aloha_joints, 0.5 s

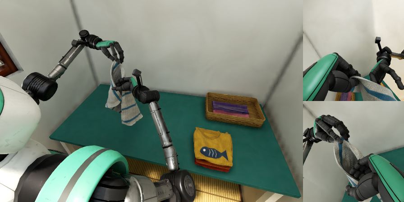R joints 32 30 -24 115 70 -50 63, 483 7 1254, -9 96 -25, 100 9 -1, 29, tips 15 25 124, 21 69 126, 4 69 125, -13 69 122, -28 71 109. L joints 85 9 -30 33 111 -96 -58, 562 20 1343, -21 -61 -77, 0 79 -62, 0, tips 15 -40 125, 25 -49 125, 3 -48 126, -12 -47 122, -27 -49 110. Torso joints 397. Base. Camera -52 -361 1651, 74 26 -62, 31 -95 -4
[1.492, 0.152, -0.529, 0.576, 1.944, -1.675, -1.013, 0.00, 0.015, -0.040, 0.125, 0.025, -0.049, 0.125, 0.003, -0.048, 0.126, -0.012, -0.047, 0.122, -0.027, -0.049, 0.110, 0.557, 0.523, -0.413, 2.000, 1.221, -0.875, 1.100, 0.30, 0.015, 0.025, 0.124, 0.021, 0.069, 0.126, 0.004, 0.069, 0.125, -0.013, 0.069, 0.122, -0.028, 0.071, 0.109, 0.397, 0.000, 0.000, 0.000]

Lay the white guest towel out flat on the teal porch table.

[1.492, 0.152, -0.529, 0.576, 1.944, -1.676, -1.013, 0.00, 0.018, -0.065, 0.114, 0.019, -0.035, 0.119, 0.004, -0.041, 0.122, -0.012, -0.048, 0.122, -0.027, -0.049, 0.110, 0.521, 0.529, -0.414, 2.000, 1.227, -0.851, 1.068, 0.28, 0.015, 0.026, 0.124, 0.021, 0.068, 0.125, 0.004, 0.068, 0.125, -0.013, 0.068, 0.122, -0.027, 0.070, 0.109, 0.397, 0.000, 0.000, 0.000]
